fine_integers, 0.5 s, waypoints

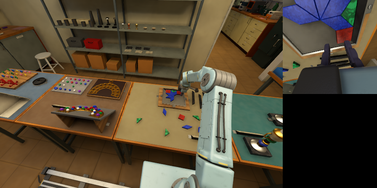R 716 -22 54, 13 0 -99, 99 4 13, 34. Base. Camera 21 198 703, 70 12 -71, 17 -99 0
71555,-2191,5429,21050,21970,1306,3444,0,0,0

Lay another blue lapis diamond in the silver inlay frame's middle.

53362,-10279,5895,17330,25745,385,3440,6,-25,0
